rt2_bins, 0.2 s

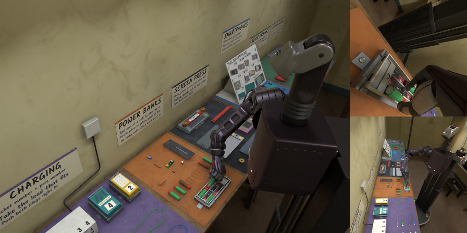R 202 -261 876, 43 31 -85, -64 77 -5, 14, tips 13 21 104, 13 58 105, 5 37 62, -8 34 54, -18 33 50. Base. Camera 275 568 1885, 10 -78 -62, -99 -15 2

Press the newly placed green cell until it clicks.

0 128 129 128 126 135 70 210 128 128 128 128 128 128 128 128 128 128 128 129 128 128 128 128 128 128
